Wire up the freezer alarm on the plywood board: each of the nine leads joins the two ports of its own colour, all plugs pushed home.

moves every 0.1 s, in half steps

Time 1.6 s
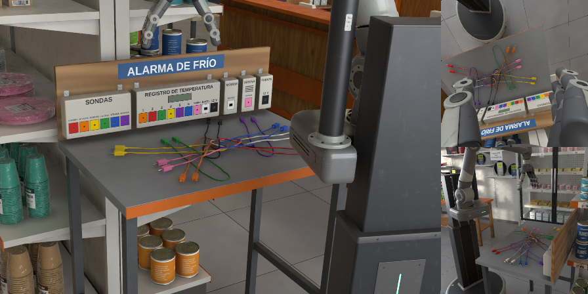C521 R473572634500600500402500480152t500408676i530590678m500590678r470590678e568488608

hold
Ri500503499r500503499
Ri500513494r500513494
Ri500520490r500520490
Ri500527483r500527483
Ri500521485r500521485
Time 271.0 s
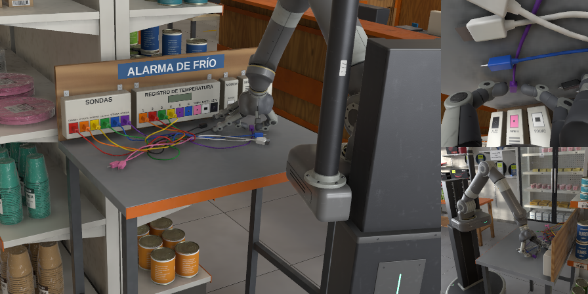C521 R529666733496587550400496499022t500476658i530625656m500522660r470622659e558530641

R500508500
hold
Ri500498502
R499504498
Ri500497503
Rt500504500m500496500r500502498
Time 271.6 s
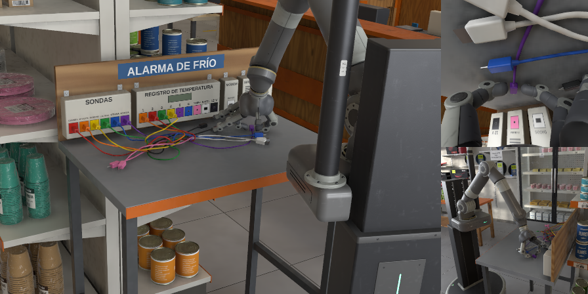C521 R529666733495587550400495499022t500476658i530626655m500522660r470622659e558530641

Rt500505500i500498502m500495500
hold
Rt500504500m500495500
Rm500495500
Rt500498500m500499500
Rt500506495i500496503m500487492r500501499
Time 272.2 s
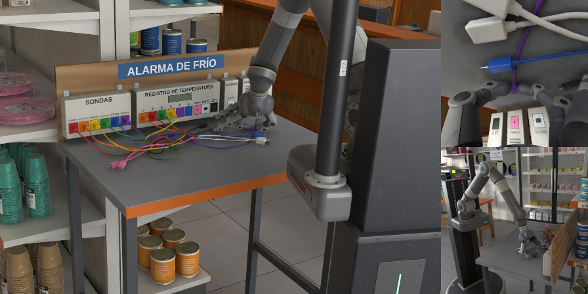C521 R529666733495587550400495499012t500481658i530626655m500516660r470621660e558530641

Rt500515490i500493506m500475483r500498502
Rt500521486m500469476r500494505
Ri500493506m500470478r500492506
Rt500522487i500493506m500468477r500492506
Ri500493506r500494504
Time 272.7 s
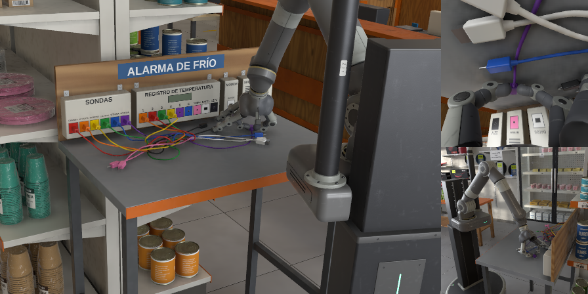C521 R529666733494587550400494499008t500482656i530625657m500514659r470613667e558530641

Rt500521487i500493506r500494504
Ri500501499r500509493
Ri500503498r500515488
Ri500503497r500515488
Rr500509492
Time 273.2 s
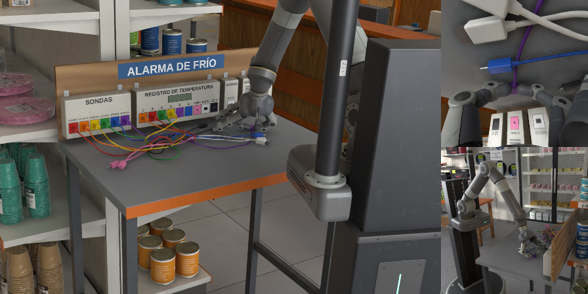C521 R529667733495587550400495499008t500483657i530628654m500514659r470622659e558530641

Ri500501498
Ri500504495
Ri500505495
hold
hold
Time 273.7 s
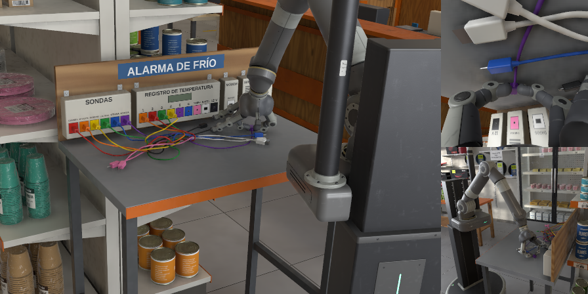C521 R529667733495587550400495499008t500483657i530630651m500515659r470624658e557531641

Ri500496504
Ri500494506
hold
Ri500493506
Ri500493506
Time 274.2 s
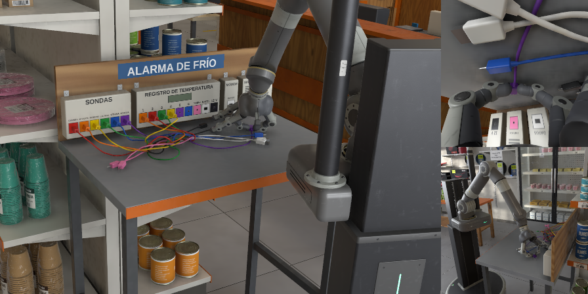C521 R528667733495587550400495499008t500483657i530628654m500514659r470624658e557531641

R500496500i500491508
R500490500
R492480495500496500500
R484468489499492503500i500503497
R470460476497486507500
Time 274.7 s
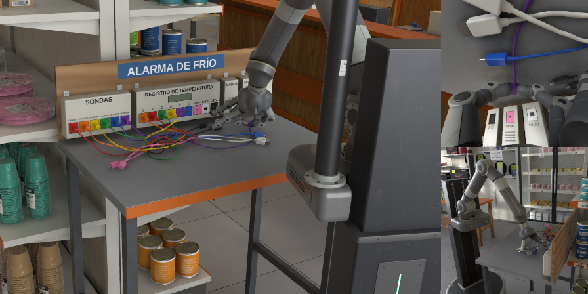C521 R526661731492587549400494494008t500483657i530623658m500514659r470624658e561528640

R455458464495482512500i500505496
R441460456495478515500
R432464448493476516500
R427466448492476514500i500499501
R424468447490474515500
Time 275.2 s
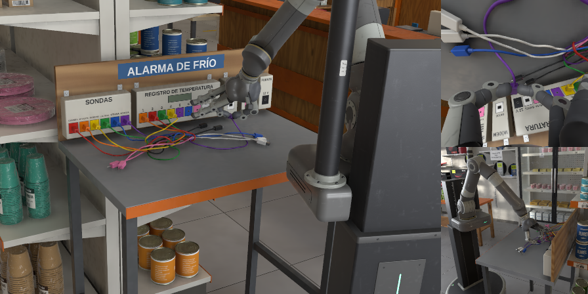C521 R507651717471587540406480474008t500483657i530626655m500514659r470624658e576522638

R420474452490474515500
R420478459491474517500
R423492469489474516500
R431508483489476513500
R448522494491480512500
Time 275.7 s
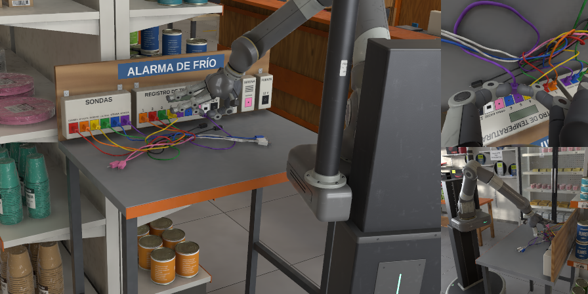C521 R487649708453585523417466455008t500483657i530626656m500514659r470624658e587530649

R463530501493484511500
R482526506495490508500
R491518505496494505500
R497510502
hold
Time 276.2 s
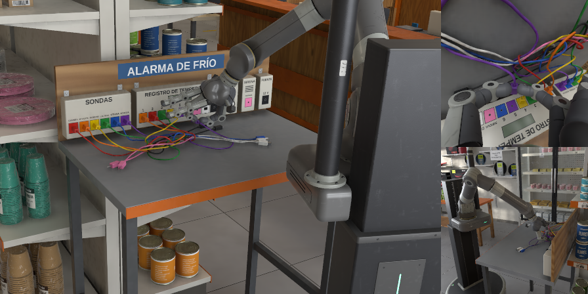C521 R483654709447583516422460451008t500483657i530626656m500514659r470624658e591540659

hold
hold
R488500519504500502500
R477502539508500505500
R470504551510498506500
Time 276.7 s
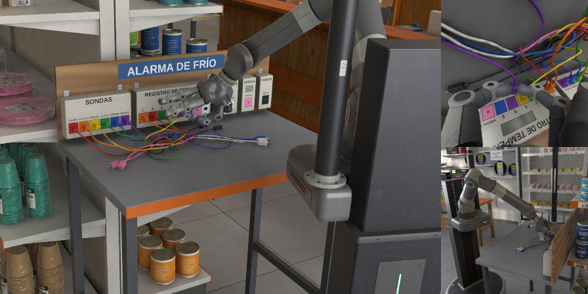C521 R479654715445581519423461449008t500483657i530626656m500514659r470624658e590542661

R469504553511498507500
R473502544
R479500536504502502500
R486500523
R490498515
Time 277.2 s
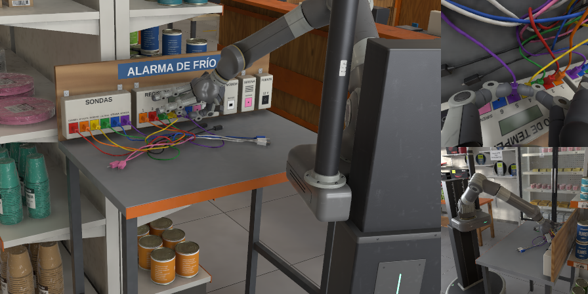C521 R473655724443579523425461447008t500483657i530626656m500514659r470624658e586549666

R493498516
R491500517
R488500519
R486498523
R486498523
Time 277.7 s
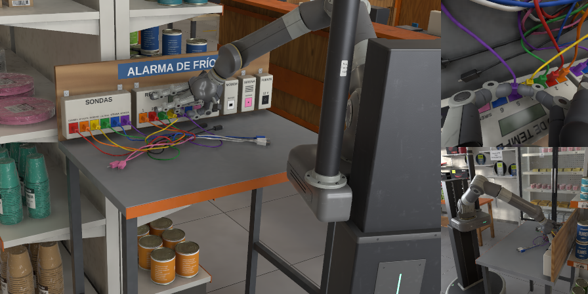C521 R471654728443579523425461447008t500483656i530626656m500515659r470624658e584552668

R483498526
Rr500505495
R486498520500502500500r500506494
hold
R488498519
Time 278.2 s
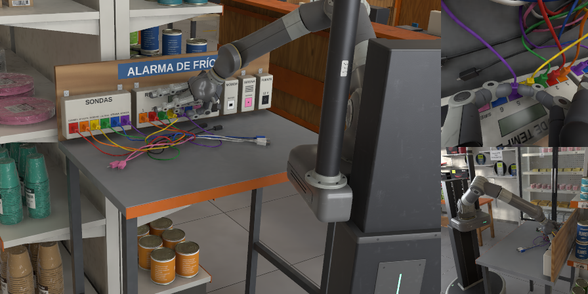C521 R470655728443579523425461447009t500483656i530626656m500515659r470630652e584553668

Rt500516491m500474484
Rt500506497m500490495r500499501
R489498516t500499500m500500501r500498502
R491498512t500498500m500501500
R495500508t500497500m500503500
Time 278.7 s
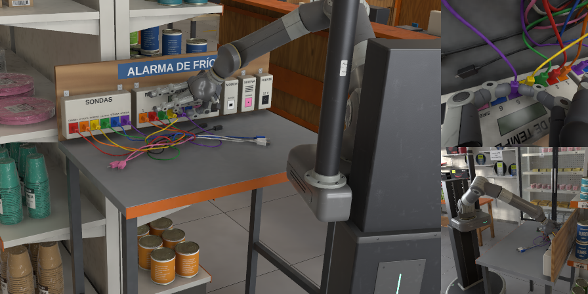C521 R470654729442578523426461445012t500481656i530626656m500517659r470630652e584554669

R498500504t500496500m500503500
R502500499t500495501i500499501m500505500r500497503
R504496495r500495505
R507492491t500498501r500494506
R512482481497502499500m500501501r500493507
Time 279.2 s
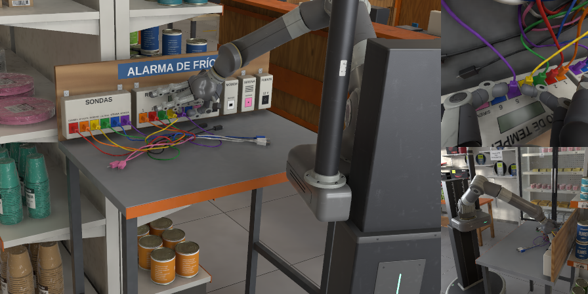C521 R471653728442578523425461446022t500476657i530625656m500522659r470626656e585552668

R519472473
R528460465501506497500r500499501
R535456461500514493500r500502498
R539472463500526488500e466418427
R542488473500538484500e437420414
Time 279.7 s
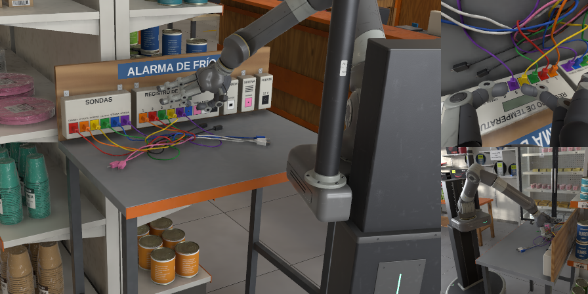C521 R480645719451582531416465458023t500476657i530625656m500522660r470623659e584535655

R548494479500546481500e426430411
R551494479499550479500i500499500r500503497e432450422
R556498481497554479500e436468436
R559500481495560475500e440482450
R564498483493570472500e445496470
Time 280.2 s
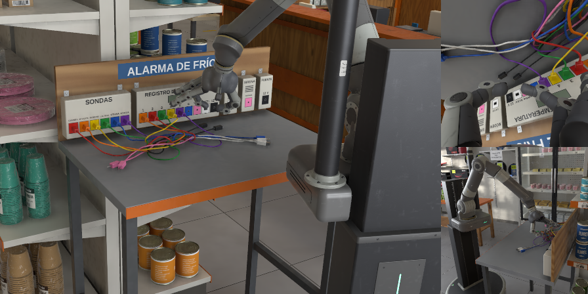C521 R496644714489589545402483508022t500476657i530624657m500522660r470622659e567522635

R570500484487578470500i500501500
R572506485483580471500
R569510487480580475500
R563514488478574478500
R553524492478564483500
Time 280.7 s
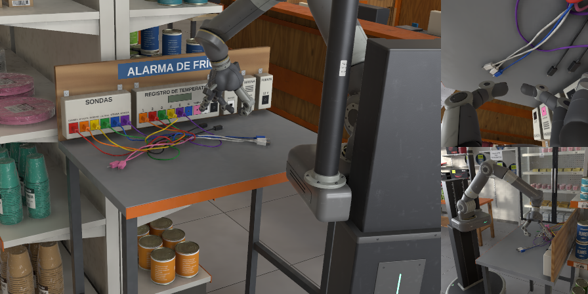C521 R516646710534592519432510572022t500476657i530625657m500522660r470622659e556529638

R536542495484542489500
R519554496491522493500
R505548497
R502536499
R504522502
